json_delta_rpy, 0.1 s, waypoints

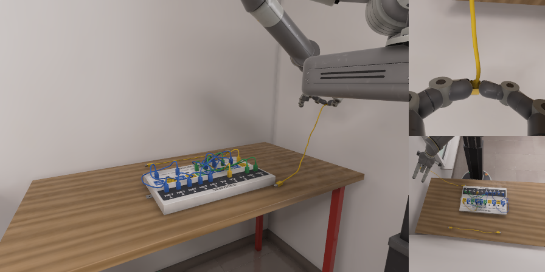R 461 -302 306, 16 -71 -69, 99 15 8, 7, tips 0 -18 158, 30 110 168, 0 13 160, -30 110 168. Base. Camera -247 561 404, 90 -37 -23, -38 -92 -1

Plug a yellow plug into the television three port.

{"arm": {"position": {"x": -4.8, "y": -13.4, "z": 27.0}, "rotation": {"roll": 7.5, "pitch": 0.5, "yaw": 5.9}, "grip": 0.00, "thumb": {"thumb_x": 0.0, "thumb_y": 9.5, "thumb_z": -5.6}, "index": {"index_x": 0.0, "index_y": -1.9, "index_z": 1.8}, "middle": {"middle_x": 0.0, "middle_y": -15.5, "middle_z": -9.5}, "ring": {"ring_x": 0.0, "ring_y": -1.1, "ring_z": 1.0}}, "base": {"forward": 0.0, "left": 0.0, "turn_left": 0.1}}
